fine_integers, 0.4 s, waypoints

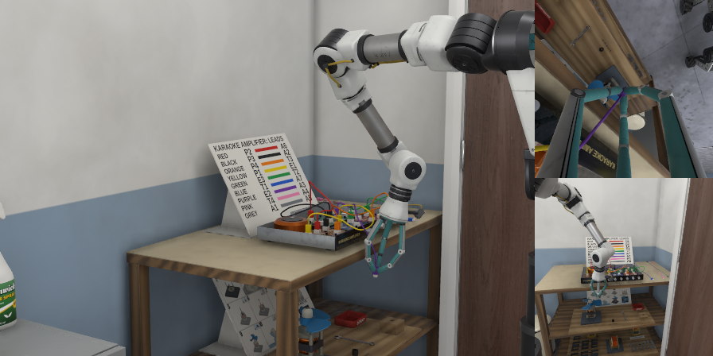R -112 -555 786, 12 -23 -96, 80 60 -4, 5, tips 0 -10 199, 6 4 198, -9 5 199. Base. Camera 1593 687 1345, -71 -69 -15, -70 72 0
-11217,-55468,78577,13036,26083,-2308,498,0,-982,19863,580,393,19801,-865,471,19926,0,0,0

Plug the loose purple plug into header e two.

-11331,-55372,82725,13038,26082,-2305,1081,0,712,19265,-838,-601,19201,1120,-1343,18828,-4,6,-1
